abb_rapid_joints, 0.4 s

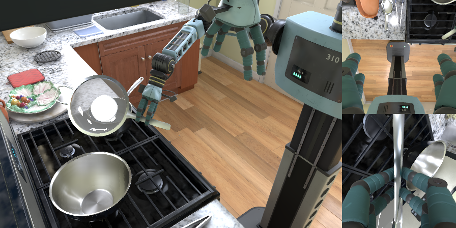R joints 27 85 -43 110 -101 36 159, 522 -360 230, 59 25 -77, 50 63 59, 1, tips 18 -9 130, 19 8 130, -19 6 130, -19 -10 131. L joints 142 -13 -132 35 -22 108 -51, 476 -16 603, 0 0 -100, 0 -100 0, 112, tips 19 66 131, 19 -66 131, -19 -66 131, -19 66 131. Torso joints 935. Camera 892 365 874, -45 -66 -61, -83 56 0
T_ROB_R: MoveAbsJ [26.9,84.6,-43.4,109.5,-101.3,36.4,158.9], vmax, fine, tool0;
T_ROB_R: g_MoveTo 0.9;
T_ROB_R: Set_thumb [18.3,-8.8,129.9];
T_ROB_R: Set_index [18.6,8.2,130.3];
T_ROB_R: Set_middle [-18.6,5.9,130.2];
T_ROB_R: Set_ring [-18.6,-9.7,131.1];
T_ROB_L: MoveAbsJ [141.6,-12.7,-131.8,34.9,-21.5,108.4,-51.0], vmax, fine, tool0;
T_ROB_L: g_MoveTo 111.7;
T_ROB_L: Set_thumb [18.6,66.1,131.0];
T_ROB_L: Set_index [18.6,-66.0,131.1];
T_ROB_L: Set_middle [-18.6,-66.0,131.1];
T_ROB_L: Set_ring [-18.6,66.1,131.0];
Set_torso [935.1];

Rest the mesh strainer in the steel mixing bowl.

T_ROB_R: MoveAbsJ [28.9,68.7,-42.6,107.0,-116.1,28.8,173.6], vmax, fine, tool0;
T_ROB_R: g_MoveTo 0.0;
T_ROB_R: Set_thumb [17.7,14.3,117.7];
T_ROB_R: Set_index [19.6,-30.8,99.3];
T_ROB_R: Set_middle [-18.6,-28.6,103.8];
T_ROB_R: Set_ring [-18.6,32.5,93.1];
T_ROB_L: MoveAbsJ [141.7,-12.6,-131.8,35.1,-21.5,108.3,-51.0], vmax, fine, tool0;
